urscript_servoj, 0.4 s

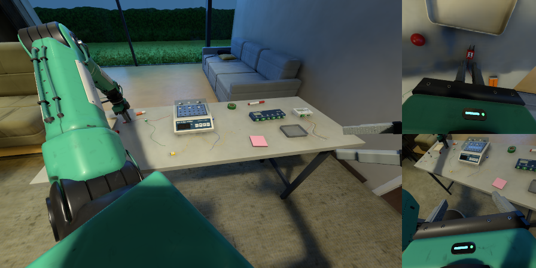R joints 63 27 -29 115 -82 88 -7, 498 -40 300, 1 82 -57, 100 -6 -7, 110. L joints -24 120 -51 68 -6 53 -106, 309 855 17, 7 -8 -99, 62 79 -2, 15. Torso joints 518. Camera 115 59 515, 54 50 -67, 68 -74 0
servoj([1.1019, 0.4768, -0.5070, 2.0082, -1.4289, 1.5368, -0.1161]) # right
rq_move(0) # right
servoj([-0.4166, 2.1014, -0.8958, 1.1874, -0.0968, 0.9287, -1.8440]) # left
rq_move(220) # left
set_torso([0.518])

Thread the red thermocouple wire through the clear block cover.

servoj([-0.3867, 2.1306, -0.9205, 1.1988, -0.0972, 0.9449, -1.8403]) # left
rq_move(179) # left
